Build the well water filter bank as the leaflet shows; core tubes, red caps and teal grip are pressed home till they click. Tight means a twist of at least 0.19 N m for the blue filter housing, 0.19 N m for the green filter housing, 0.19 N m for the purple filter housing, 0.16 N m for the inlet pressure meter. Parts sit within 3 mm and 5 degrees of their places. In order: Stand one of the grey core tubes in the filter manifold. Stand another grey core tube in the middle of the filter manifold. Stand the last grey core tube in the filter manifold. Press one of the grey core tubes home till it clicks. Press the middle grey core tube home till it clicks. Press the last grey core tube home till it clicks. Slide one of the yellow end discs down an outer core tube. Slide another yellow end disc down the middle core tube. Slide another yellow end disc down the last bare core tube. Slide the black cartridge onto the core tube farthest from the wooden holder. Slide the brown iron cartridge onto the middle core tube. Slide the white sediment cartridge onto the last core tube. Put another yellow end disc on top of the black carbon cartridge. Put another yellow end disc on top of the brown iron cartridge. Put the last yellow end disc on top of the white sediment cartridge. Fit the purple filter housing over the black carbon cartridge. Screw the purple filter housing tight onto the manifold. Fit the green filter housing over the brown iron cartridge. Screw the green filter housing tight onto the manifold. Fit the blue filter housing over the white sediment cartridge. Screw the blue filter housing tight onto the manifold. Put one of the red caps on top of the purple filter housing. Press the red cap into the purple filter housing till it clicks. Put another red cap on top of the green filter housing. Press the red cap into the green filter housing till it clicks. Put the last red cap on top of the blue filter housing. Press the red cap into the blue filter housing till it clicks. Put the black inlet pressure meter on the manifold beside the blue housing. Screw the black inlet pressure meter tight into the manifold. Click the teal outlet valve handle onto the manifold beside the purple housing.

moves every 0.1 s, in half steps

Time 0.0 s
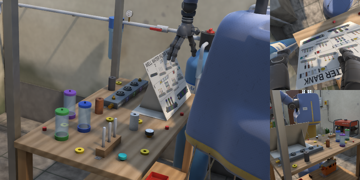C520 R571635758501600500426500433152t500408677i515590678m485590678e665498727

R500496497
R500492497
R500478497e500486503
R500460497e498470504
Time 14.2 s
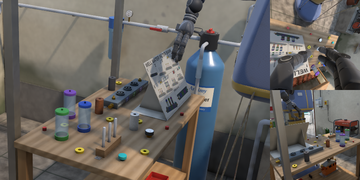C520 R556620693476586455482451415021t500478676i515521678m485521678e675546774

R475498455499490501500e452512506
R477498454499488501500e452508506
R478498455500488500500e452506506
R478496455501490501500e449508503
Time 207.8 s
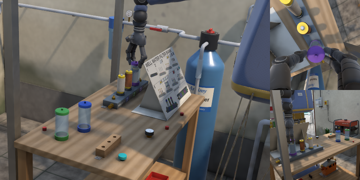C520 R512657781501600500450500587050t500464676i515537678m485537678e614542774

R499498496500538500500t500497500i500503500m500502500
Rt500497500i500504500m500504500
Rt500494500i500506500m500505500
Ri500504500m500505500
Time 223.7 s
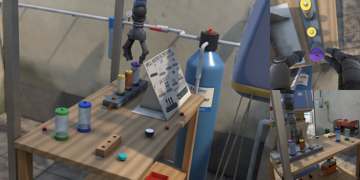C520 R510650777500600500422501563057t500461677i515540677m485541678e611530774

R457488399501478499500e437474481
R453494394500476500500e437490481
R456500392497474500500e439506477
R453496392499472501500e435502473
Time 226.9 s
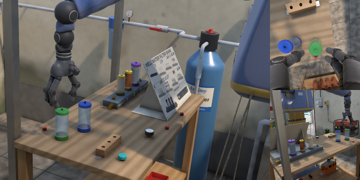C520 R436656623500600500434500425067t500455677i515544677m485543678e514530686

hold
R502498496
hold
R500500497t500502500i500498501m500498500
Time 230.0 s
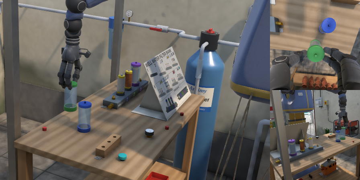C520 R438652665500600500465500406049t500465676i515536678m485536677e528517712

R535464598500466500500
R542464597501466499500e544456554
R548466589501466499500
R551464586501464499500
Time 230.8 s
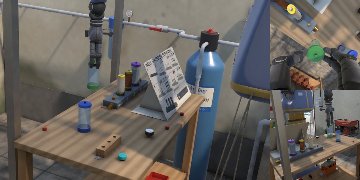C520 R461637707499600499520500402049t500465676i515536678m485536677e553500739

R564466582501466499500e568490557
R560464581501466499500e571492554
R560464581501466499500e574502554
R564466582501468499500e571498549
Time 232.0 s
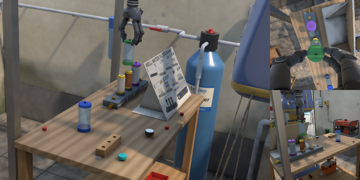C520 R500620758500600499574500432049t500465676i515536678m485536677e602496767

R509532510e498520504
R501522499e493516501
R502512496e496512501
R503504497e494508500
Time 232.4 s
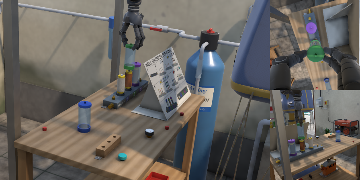C520 R502627761500600499575499434049t500465676i515536678m485536677e602498768

hold
hold
hold
hold
hold
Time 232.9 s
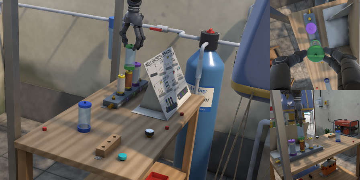C520 R502628761500600500575499434049t500465676i515536678m485536677e602498768

hold
hold
R502504496
R500514494501500499500
R499528496
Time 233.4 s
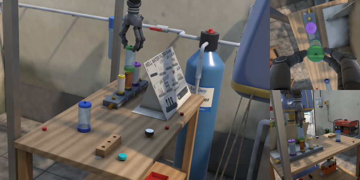C520 R502630761501600500575499434049t500465676i515536678m485536677e601499768

R499542496e487542504
R502556496e490558507
R503564497e488558505
R501566499
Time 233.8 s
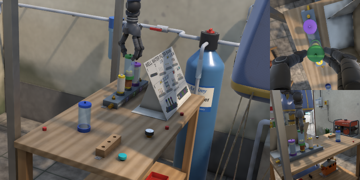C520 R502643761502600500575499434049t500465676i515536678m485536677e598508768

R500564497
R502556496
R502540496
R503520497
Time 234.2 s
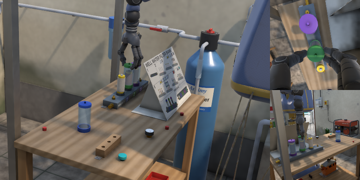C520 R502654761502600500575499434049t500465676i515536678m485536677e596515768

hold
hold
hold
hold
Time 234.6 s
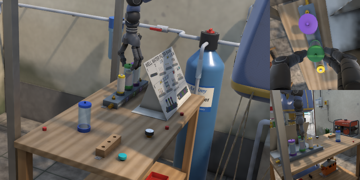C520 R502655761501600500575499434049t500465676i515536678m485536677e596516769

R500500497
R500504497
R502506496
R503496497
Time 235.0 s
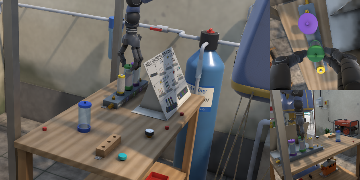C520 R502656761501600500575499434048t500465676i515536678m485535677e596517768

R500492497
hold
hold
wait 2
R502492496500524500500
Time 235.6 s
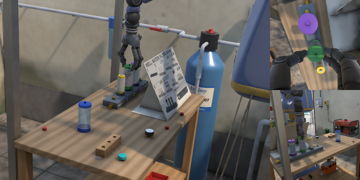C520 R502656761501600500575499434049t500465676i515536678m485536677e596517768

R502494496501552499500
R504498499503576500500
R503498497501590501500e506526503
R503496497500598500500
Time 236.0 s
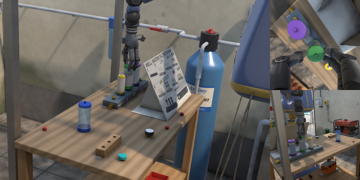C520 R502655761501600500533500406048t500465676i515536678m485536677e598520769

R503496497500600500500
R503496497500600500500e508528506
R504498496500600500500
R503496494501600501500e506520503
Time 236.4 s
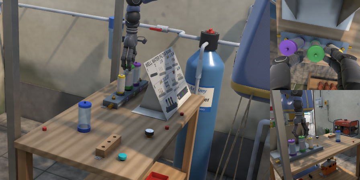C520 R502655761501600500461500408048t500465676i515536678m485536677e600526770

R503498494500598500500
R502494493500598500500
R502494493500600500500
R502494493501600501500e501520501
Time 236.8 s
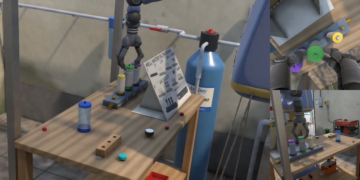C520 R503656761501600499409501458049t500464676i515535678m485535677e602530771

R500496492501600501500
R500494492500600500500
R500494492500600500500e499522499
R499496493500600500500t500517496m500487498
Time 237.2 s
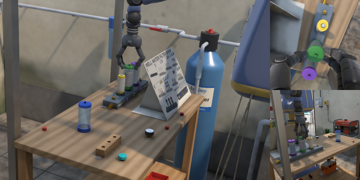C520 R503656760501600500405501530048t500464676i515535678m485535677e603534771

R498496491500600500500t500508498i500494499m500494499
R498496491500602500500t500499500i500501500m500501500e497522497
R499496493501582501500t500498500i500501500m500501500e496512498
R497496494501542501500t500497500i500502500m500502500
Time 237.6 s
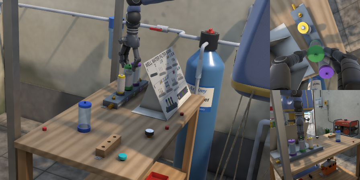C520 R503656760501600501446500584052t500463676i515537678m485537678e604537771

R499496496499512501500t500496500i500503500m500503500
Rt500494500i500506500m500505500
Ri500505500m500505500
Ri500503500
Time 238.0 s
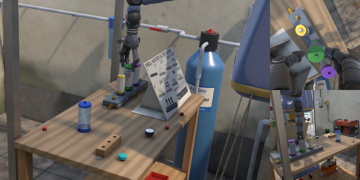C520 R502655760500600500451500587062t500457676i515541678m485542678e604538771

R502496496501488499500m500501500
R502496496501464499500
R501496499500440500500
R503496500500418500500e497490500
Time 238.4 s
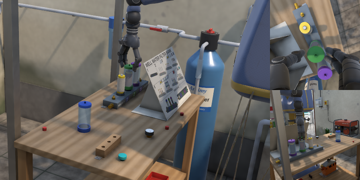C520 R502656760501600500431500572064t500456676i515542678m485543678e604537771

R503496500500406500500
R501496499500402500500e490486498
R501496499500400500500
R501496499500400500500e492482497
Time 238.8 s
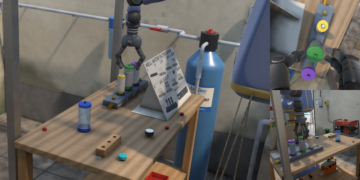C520 R502656760500600500400500510064t500456676i515542678m485543678e603533771

R501496499500400500500
R500496500500400500500
R501498499501400499500e483486496
R501496499501400499500
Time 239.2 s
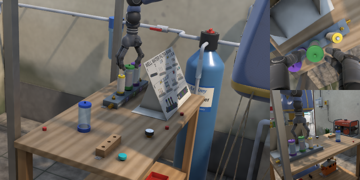C520 R502656760501600499415500448064t500456676i515542678m485543678e601529771

R499494499500402500500e486478497
R499496499500402500500
R499496499500400500500
R500496497500400500500e486482494
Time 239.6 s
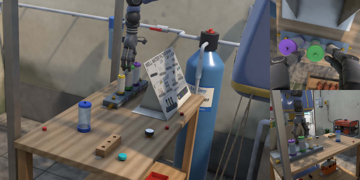C520 R502656761501600500481500402064t500456676i515542678m485543678e599524770

R500496497500402500500
R499496496500400500500
R499494496500400500500e482476492
R502496496501402499500
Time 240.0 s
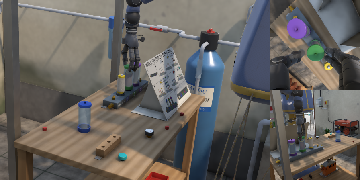C520 R502656761501600500552499414064t500456676i515542678m485543678e597519769

R499494496500402500500
R500498494500400500500
R500498497500400500500e483476491
R502496496500398500500
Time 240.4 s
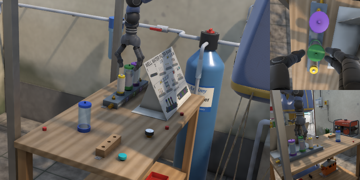C520 R501656760501600500593499462064t500456676i515542678m485543678e594514767

R500494494500396500500
R500496494500396500500
R503496494500396500500e481474488
R503496494500396500500
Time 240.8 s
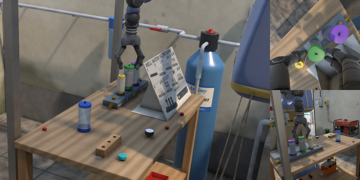C520 R501656760501600500589499545064t500456676i515542678m485543678e591507765

R503496494500396500500t500505500i500495500m500495500
R503496494499396499500e477472483
R503496497499408499500i500495500m500495500
R500494497500446500500t500505500i500501500m500495500
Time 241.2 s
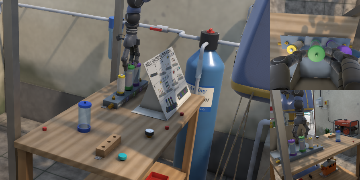C520 R502656759501600500535499594056t500461676i515539678m485539678e587500762

Ri500501500m500500501
Rt500504500m500501500
R500496497500500500500t500504500
Rt500504500
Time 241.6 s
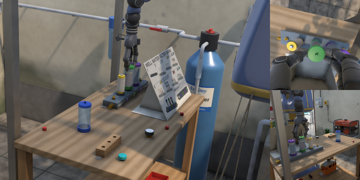C520 R502655759501600500528500596053t500465676i515540678m485540678e587500762

Rt500501500i500498500m500497500
R500498497501508501500t500507498i500493499m500492499e503518506
R500498497501530501500t500513496i500488498m500486497e520548519
R500498497500554500500t500517495i500486497m500484497e530572527
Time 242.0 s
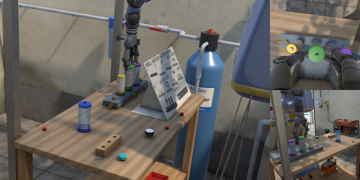C520 R502656759501600501536499593050t500467676i515539678m485539678e589503764

R501498499500580500500
R499496499500596500500t500516495i500486497m500484497
R500496497500602500500t500517495
R500498497501604501500
